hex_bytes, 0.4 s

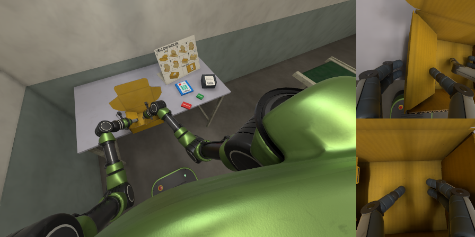R -212 799 489, -13 89 43, 90 -8 43, 43, tips 0 -30 144, 12 30 146, -12 31 146. L -339 764 397, -4 89 46, 91 -16 39, 54, tips 0 37 145, 12 -34 146, -12 -34 146. Base. Camera 821, 0 87 50, 100 0 0

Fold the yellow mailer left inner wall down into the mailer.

800800800800800800A6C8008008008008008008008008007F77EC8AF9D57808C7ABE8007CD7FE80082D800800822803800800800
